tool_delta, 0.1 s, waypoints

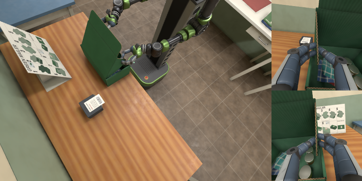R -180 720 684, -79 17 -59, -60 0 80, 0, tips 0 -8 144, 12 8 145, -12 8 146. L 1 720 446, -79 17 -59, -60 0 80, 0, tips 0 8 144, 12 -8 146, -12 -7 145. Base. Camera 934, 11 94 32, 99 -12 0

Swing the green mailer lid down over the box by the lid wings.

R477500494500502500500t500506497i500496499m500493497 L476501493500501501501t500494497i500507497m500504498 B500500500
